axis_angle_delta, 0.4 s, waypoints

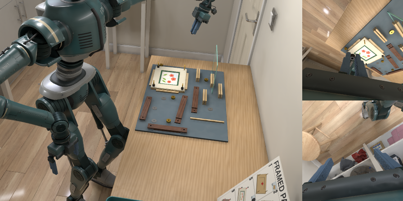R 222 -353 16, 0 -1 -100, 1 100 -1, 110. L 320 614 227, -23 -27 -94, 76 -65 0, 13. Base. Camera 917 -938 1003, -38 69 -61, 86 50 4

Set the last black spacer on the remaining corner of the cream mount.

right position: 0.0 0.0 0.0
left position: 0.0 0.0 0.0; rotation: 0.52 0.74 -0.43 0.1; gripper: 0.0
base: 3.0 -4.6 7.6
